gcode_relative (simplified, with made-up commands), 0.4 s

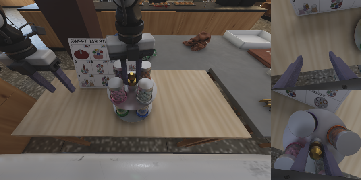R 403 15 222, 0 1 -100, 21 -98 -1, 35. L 382 315 189, 0 0 -100, 0 -100 0, 76. Base. Head 0 53. Camera 144 0 495, 60 0 -80, 0 -100 0

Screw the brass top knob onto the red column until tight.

T1 G91 G1 X0.1 Y-0.4 Z-0.3 A-0.1 B0.1 C-20.0 S25.1
